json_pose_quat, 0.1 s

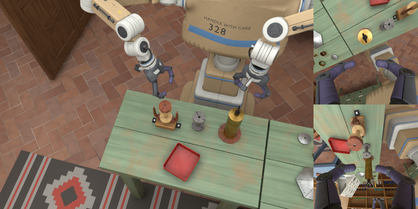R 347 -199 251, 8 47 -88, -99 17 0, 43, tips 0 -30 130, 0 29 131. L 318 96 299, 0 -1 -100, -38 -93 0, 44, tips 0 30 130, 0 -30 130. Base. Camera 936 -16 1292, -43 -18 -88, -27 96 -6
{"right": {"position": [0.347, -0.199, 0.251], "rotation": [0.189, -0.626, 0.740, 0.159], "gripper": 0.043, "thumb": [0.000, -0.030, 0.130], "index": [0.000, 0.029, 0.131]}, "left": {"position": [0.318, 0.096, 0.299], "rotation": [0.003, 0.981, -0.194, 0.003], "gripper": 0.044, "thumb": [0.000, 0.030, 0.130], "index": [0.000, -0.030, 0.130]}, "base": [0.000, 0.000, 0.000]}

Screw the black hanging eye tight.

{"right": {"index": [0.000, 0.030, 0.131]}, "left": {"position": [0.294, 0.106, 0.308], "rotation": [0.002, 0.981, -0.193, -0.001]}}
